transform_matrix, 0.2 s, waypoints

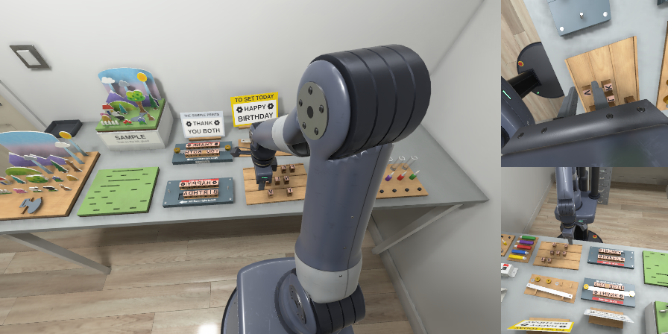R 414 83 93, 0 1 -100, 100 2 0, 29. Base. Camera 16 148 685, 62 -5 -78, -7 -100 0
matrix: -0.021 1.000 -0.003 0.414 1.000 0.021 0.007 0.083 0.007 -0.003 -1.000 0.093; gripper: 0.029
base: 0.000 0.000 0.000

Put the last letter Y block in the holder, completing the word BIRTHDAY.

matrix: -0.021 1.000 -0.004 0.413 1.000 0.021 0.001 0.033 0.001 -0.004 -1.000 0.091
